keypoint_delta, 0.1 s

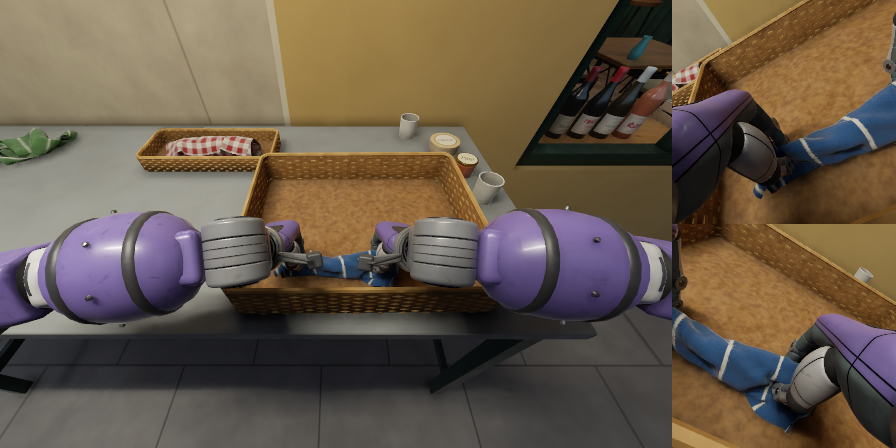R 81 428 272, -13 99 0, 0 0 100, 4, tips 16 40 123, 21 58 125, 4 59 125, -13 56 122. L -73 425 273, 13 99 1, 4 1 -100, 0, tips 15 -42 123, 21 -56 126, 4 -53 125, -13 -50 122. Base. Head 0 49. Camera 460, 0 75 66, 100 0 0

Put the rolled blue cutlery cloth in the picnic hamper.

R500502500500499480500499520t499487502i500509501m500509500r501509500 L500502500501501480500501518t500514502i500491500m500488501r500488500 B500500500
